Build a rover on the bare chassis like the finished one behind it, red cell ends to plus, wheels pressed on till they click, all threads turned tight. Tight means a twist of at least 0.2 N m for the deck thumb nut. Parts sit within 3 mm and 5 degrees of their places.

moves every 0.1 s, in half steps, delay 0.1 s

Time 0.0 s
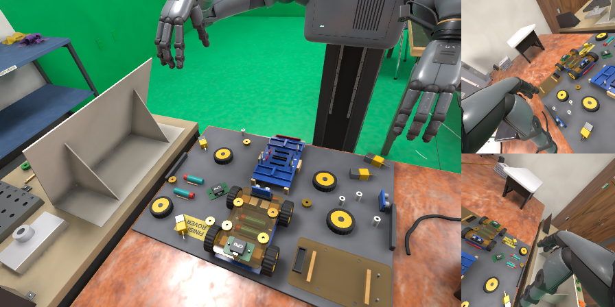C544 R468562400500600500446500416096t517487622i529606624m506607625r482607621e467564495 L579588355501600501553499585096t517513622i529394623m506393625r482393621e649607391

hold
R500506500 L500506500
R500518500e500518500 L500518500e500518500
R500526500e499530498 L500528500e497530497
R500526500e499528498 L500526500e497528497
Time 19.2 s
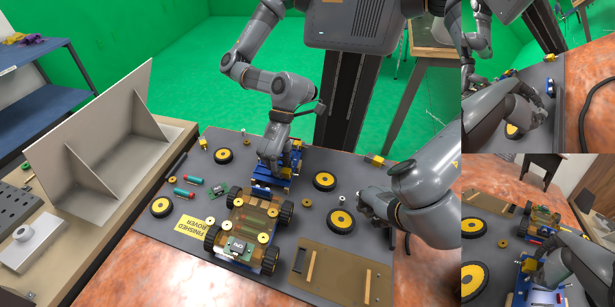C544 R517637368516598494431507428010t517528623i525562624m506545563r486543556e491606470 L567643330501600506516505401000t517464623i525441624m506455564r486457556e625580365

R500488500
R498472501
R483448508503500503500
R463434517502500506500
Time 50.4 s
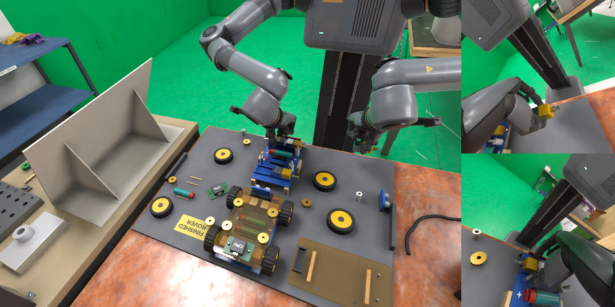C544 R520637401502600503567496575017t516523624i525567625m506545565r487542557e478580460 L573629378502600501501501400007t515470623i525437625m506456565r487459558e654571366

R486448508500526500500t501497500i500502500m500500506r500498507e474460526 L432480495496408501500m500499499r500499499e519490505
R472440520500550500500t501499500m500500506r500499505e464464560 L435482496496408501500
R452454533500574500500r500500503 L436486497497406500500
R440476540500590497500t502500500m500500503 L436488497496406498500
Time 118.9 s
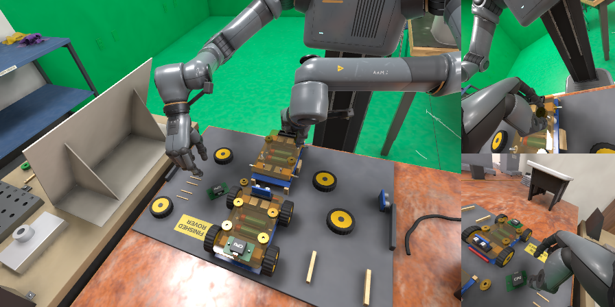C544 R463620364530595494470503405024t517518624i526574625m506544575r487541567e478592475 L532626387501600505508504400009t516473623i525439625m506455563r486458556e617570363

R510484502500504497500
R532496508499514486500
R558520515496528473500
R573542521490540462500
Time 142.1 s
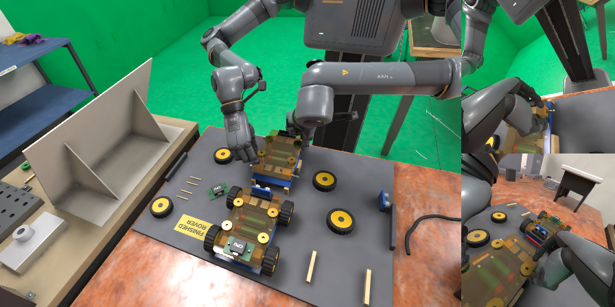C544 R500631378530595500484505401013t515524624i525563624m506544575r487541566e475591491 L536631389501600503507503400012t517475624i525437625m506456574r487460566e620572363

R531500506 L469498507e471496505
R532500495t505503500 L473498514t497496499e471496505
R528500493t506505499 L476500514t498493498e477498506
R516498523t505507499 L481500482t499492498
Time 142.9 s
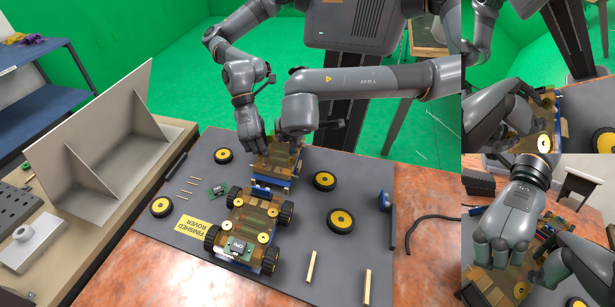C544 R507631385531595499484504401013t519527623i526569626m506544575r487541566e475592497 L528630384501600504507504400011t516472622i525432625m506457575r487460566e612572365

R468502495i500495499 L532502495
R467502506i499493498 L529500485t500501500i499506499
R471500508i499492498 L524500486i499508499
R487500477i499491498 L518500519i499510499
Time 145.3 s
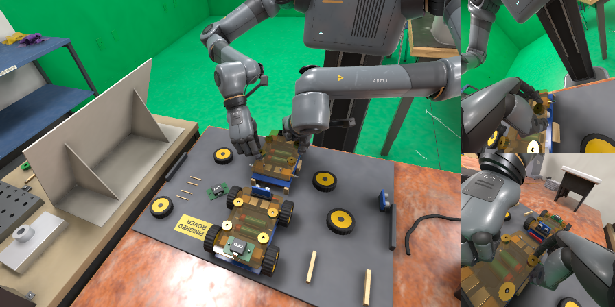C544 R501631384530595499484504401015t517526624i526571626m506544575r487540567e474590497 L533631384501600504507504400015t517474623i526428626m506456575r487460566e617571364

R483502511i499488497 L515500483i499512497
R486502486i499487497 L519498508i499513497
R500502449 L515498544
R512500454 L499500544i500505499
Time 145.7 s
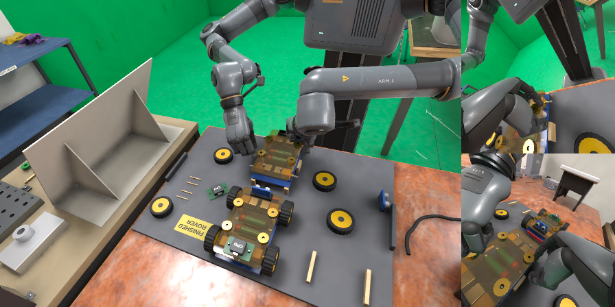C544 R499632383530595499484504401011t517526624i525563624m506544575r487540567e474589497 L536631384501600504507503400011t517474623i525437624m506456575r487460566e620571363

R520500489i501505501 L483502514i501495502
R525498508i501508502 L473500501t499499500i501492502
R529500507 L471500505
R530500496t504504500i500504501 L472498513t497496500i500496501
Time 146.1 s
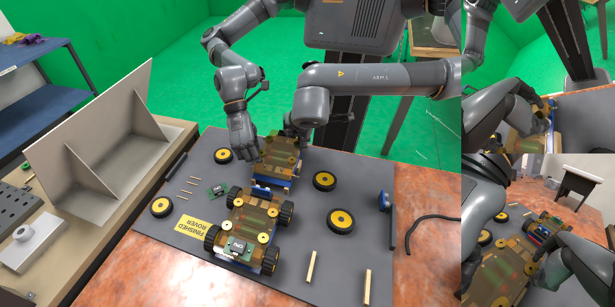C544 R502632379530595500484505401014t514523624i525563624m506544575r487540567e475591492 L533631389502600503507503400015t519478624i525437624m506456575r487460566e618572364

R531500491t505505499 L475498517t497493499
R518498516t505507499i500501500 L480500491t498491499e478494505
R503498552t504509499 L484500451t500491499e480490503
R489500544t500503500 L501500456t501497500
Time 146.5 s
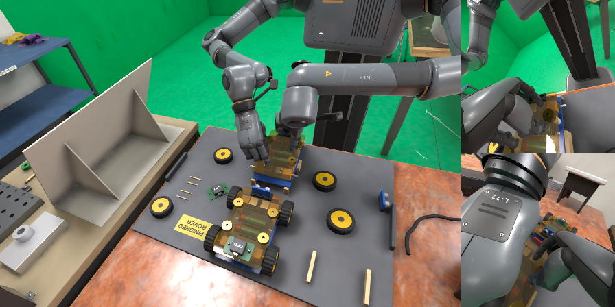C544 R507632379530595499484504401014t518525624i525567625m506544575r487540567e475592492 L528631389501600503507503400014t515475624i525433625m506456575r487460566e612572365

R482500509t498499500 L518500488t501501500
R475500492 L528500500t501503500
R469500494i500496499 L532502495
R467502503i499494499 L528502487i500506498
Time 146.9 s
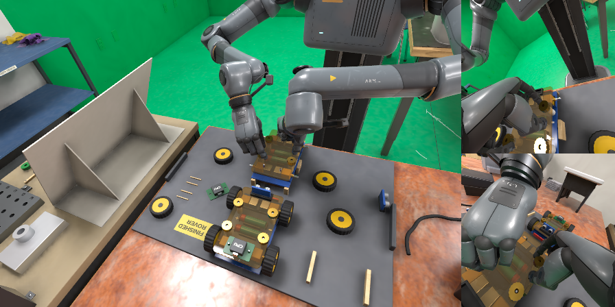C544 R505631384531595499484504401015t517527623i526572626m506544575r487540567e475591497 L530631385501600504507504400014t516473623i526428626m506456575r487460566e614572364

R469502509i499492498 L525500483i499509498
R482502484i499491498 L519500511i499510498
R499500447i499491498 L515500547i499510498
R512498454i500497500 L502500544i500504499
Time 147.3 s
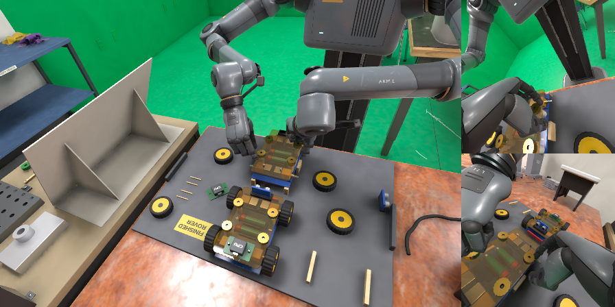C544 R499632383530595499484504401013t517526623i525567624m506544575r487540567e474589497 L535631384501600504507503400013t516474623i525432625m506456575r487460566e620572363

R520500489i500502501 L484500513i500498500
R525500508i500503501 L473498501i500496501e473496504
R529502507t504501501i500503501 L471498505e470494504
R533500496t505502500 L472498513t498496500
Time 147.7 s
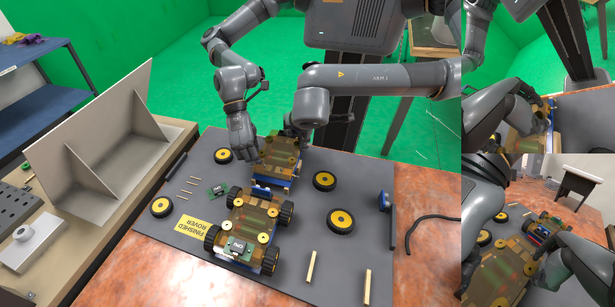C544 R502632378530595500484505401015t513524623i525566625m506544575r487540567e475591491 L533631389502600503507503400016t519478624i525434624m506456575r487460566e618572364

R534500491t506504500i500501500 L475500517t498493499
R521500517t506507500 L480500488t499491499
R503498552t504508499 L486500450t500491499
R488500546t500503500 L499500457t501497499
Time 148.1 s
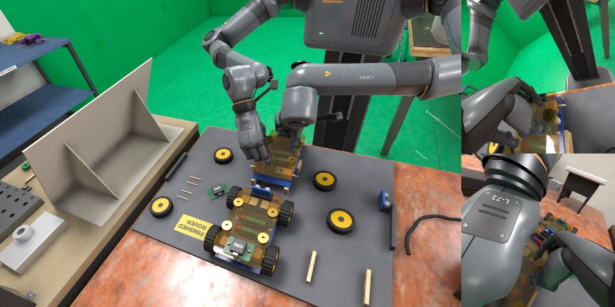C544 R507632379530595499484504401015t518524624i525567625m506544575r487540567e476593492 L528631389501600503507503400014t516475624i525433625m506456575r487460566e612572365

R480500511t498500500 L517500489t501501500
R475502492 L528500500t501503500
R469502494t499499500i500495499e493486498 L532502495i500503500
R468500505i499494499 L530500486i499506499
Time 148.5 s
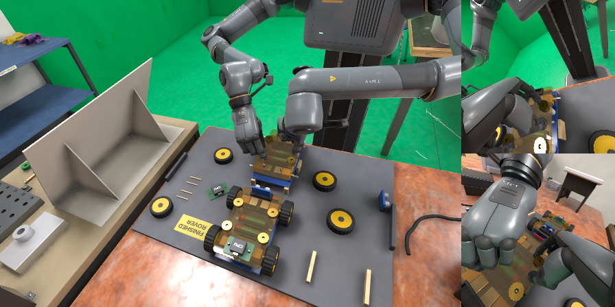C544 R505632384531595499484504401015t517527624i526572626m506544575r487540567e475591497 L530631385501600504507504400014t517473623i526428625m506456575r487460566e614572364

R469500509i499492499 L525500483i499509499
R483502483i499491499 L520500512i499511498
R499502447i499491498 L516500549i499511498e517496496
R512500454i500497499 L501500543i500504499
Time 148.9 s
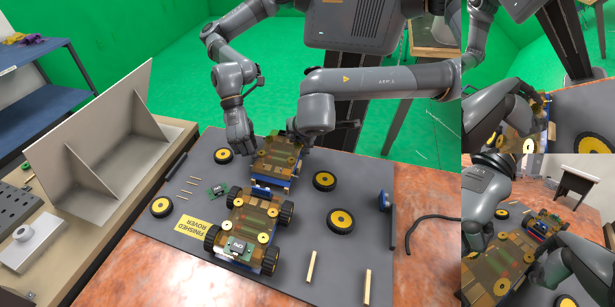C544 R499632383530595499484504401013t517526624i525567625m506544575r487540567e474589497 L535631384501600504507503400013t517474623i525432625m506456575r487460566e620572363

R520498489i500502500 L483500511i500498500
R525498508 L474500500i500496501
R529500507i500503501 L471500505t498498500
R533500496t505503500 L472500513t497496500
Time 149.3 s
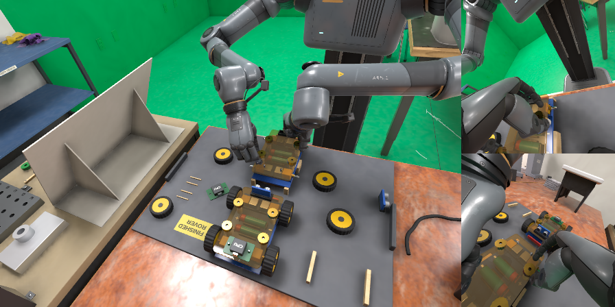C544 R501632378530595500484505401015t513523624i525565624m506544575r487540567e475591491 L533631389502600503507503400016t519478624i525435624m506456575r487460566e618572363

R534500491t506505499 L475500517t497494499
R521500516t506508499 L481500489t499492499
R503500552t504509499 L486500450t500492499
R488500546t500502500 L499498457t501497500
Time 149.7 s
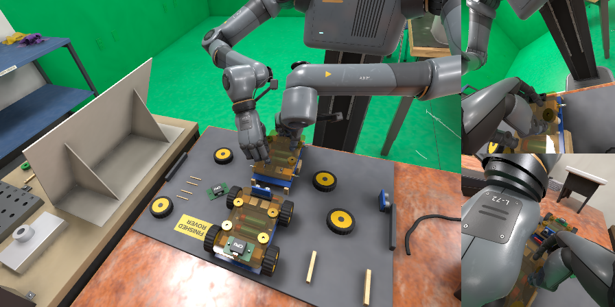C544 R507632379530595499484505401015t518525624i525567625m506544575r487540567e475592492 L528631389501600503507503400014t515475623i525433625m506456575r487460566e612572365

R480500511t498499500 L517498489t501501500
R475500492 L528500500
R469500494t498498500 L532502495e527496492
R468502505i499494498 L530502486i499506498e527492492
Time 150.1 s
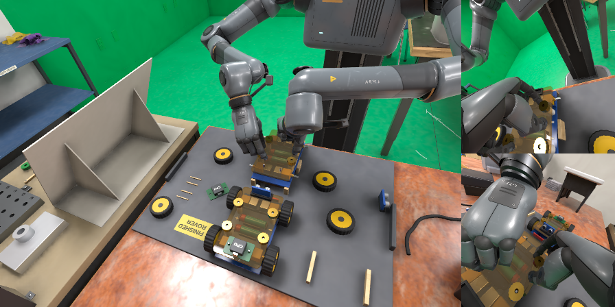C544 R505632384531595499484504401015t518527623i526572626m506544575r487540567e475590497 L530631385501600504507504400014t516473623i526428626m506456575r487460566e614572364

R469502509i499492498 L525500483i499509498
R482502484i499491498 L519500511i499510498
R499500447i499491498 L515500547i499510498
R512498454i500497499 L502500544i499504499
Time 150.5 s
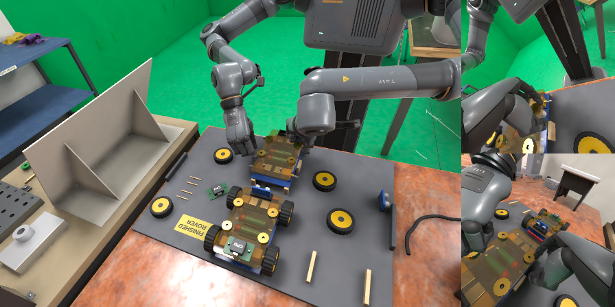C544 R499632383530595499484504401014t517526623i525567625m506544575r487540567e474589497 L535631384501600503507503400013t517474623i525432625m506456575r487460566e620572363

R520500489i500502501 L484500513i500499500
R525500508i500504501 L473500501i500497501
R529502507t504502500 L471500505i500497501
R533500496t506503500 L472500513i500498501
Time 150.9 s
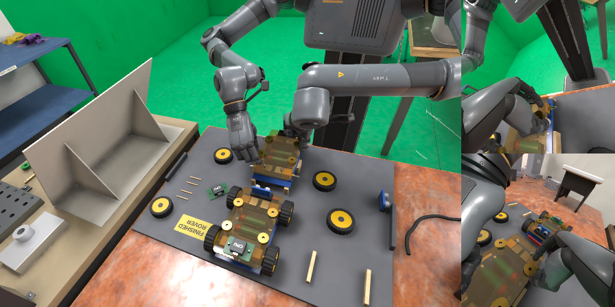C544 R502632378530595500484505401015t513523623i525566625m506544575r487540567e475591491 L533631389502600503507503400015t519478624i525435624m506456575r487460566e618572364

R531500491 L477500516t498494499
R512502508t507508500 L491500495t499492499
R485500535t504509499 L508500462t500492499e505492496
R480500536t502507499 L511500463t500494500e509490495
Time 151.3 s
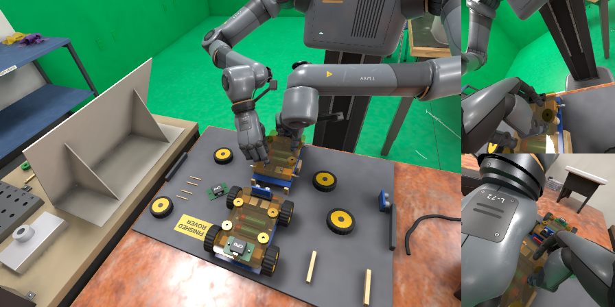C544 R506632379530595500484505401016t518523624i525567625m506544575r487540567e475592491 L529631390501600503507503400015t516476624i525433625m506456575r487460566e613573365

Rt499501500 L505500483t500499500
R498500504t498498500 L501500494t501502500
Rt497497501i499495500 Lt501503500i500504499
L503500497i500505499
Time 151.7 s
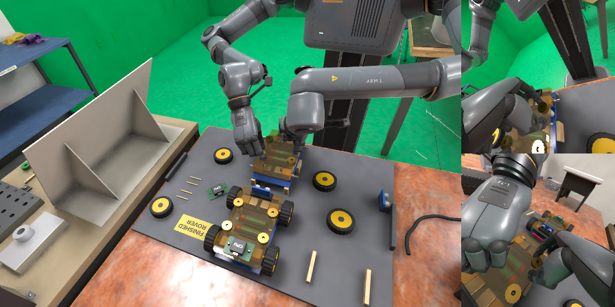C544 R504632383530595499484504401013t519528623i526571625m506544575r487540567e475591496 L530631385501600504507504400013t516472623i526429626m506456575r487460566e614572364

R488500502i500494499 L512500496i499507498
R477502500i499493499 L522502492
R470502504i499492498 L528502487i499508498
R475500507i499492498 L524500486i499509498
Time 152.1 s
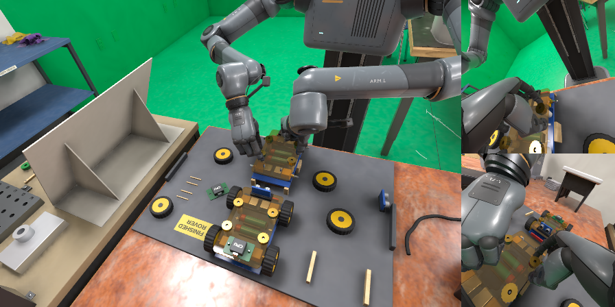C544 R502632383530595499484504401015t517526624i526571626m506544575r487540567e474590496 L533631385501600504507504400015t517474623i526429625m506456575r487460566e617572364

R495500491i499492498 L505500506i499509498
R522500467 L485498535i499507499
R533500468i500498500 L473500540
R533502487i500501500 L469500522i500500501
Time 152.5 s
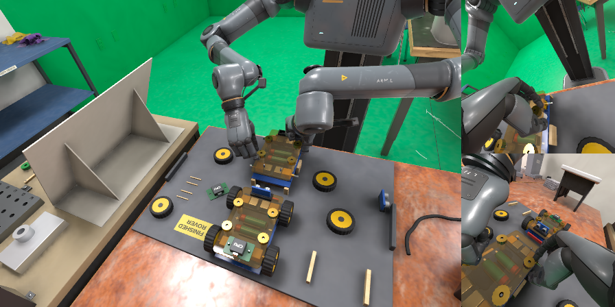C544 R501632381530595499484504401011t517526624i525563624m506544575r487540567e474591494 L534631386501600504507504400010t517474623i525438623m506456575r487460566e618572363

R532500495t502503499i500504501 L471500515i500496501
R529502495i500505501e502504490 L476500514i500495501
R508502509t503505499 L495500491t500496500
R479500532t502504499 L516500462
